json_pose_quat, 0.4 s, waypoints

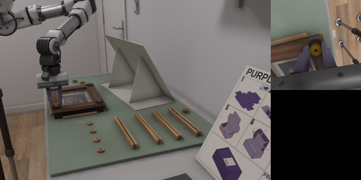R 408 -325 73, 0 0 -100, -100 3 0, 25. Base. Camera 409 -1378 456, 28 91 -32, 95 -30 -4
{"arm": {"position": [0.408, -0.325, 0.073], "rotation": [0.000, -0.697, 0.717, 0.001], "gripper": 0.025}, "base": [0.000, 0.000, 0.000]}

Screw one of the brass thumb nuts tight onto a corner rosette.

{"arm": {"position": [0.408, -0.325, 0.074], "rotation": [0.000, -0.533, 0.846, 0.001], "gripper": 0.040}}
